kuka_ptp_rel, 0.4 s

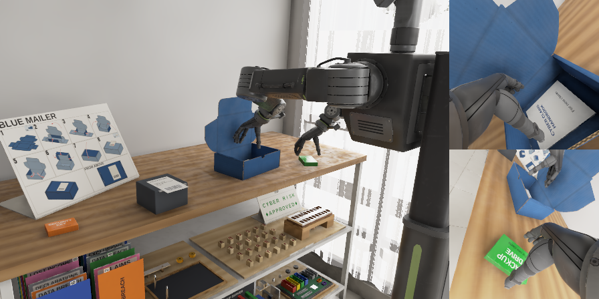R joints 56 60 -76 88 97 -43 -39, 527 -271 44, 0 0 -100, 58 82 0, 81, tips 13 -8 104, 18 87 105, 3 87 105, -11 87 102, -23 83 88. L joints 87 6 -108 72 52 -72 84, 617 -3 107, 0 15 -99, -99 -13 -2, 81, tips 12 11 103, 17 -88 105, 3 -90 105, -10 -91 102, -24 -89 85. Torso joints 742. Base. Camera -423 985 487, 74 -61 -27, -63 -77 2

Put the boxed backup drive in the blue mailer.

R: PTP_REL {A1 -0.16, A2 -1.30, A3 -2.74, A4 -2.54, A5 1.78, A6 2.70, A7 -2.92}
R: GRIP(80.2)
L: PTP_REL {A1 0.23, A2 0.12, A3 0.11, A4 0.31, A5 0.12, A6 -0.21, A7 -0.01}
SET_torso({t1 -2.0})
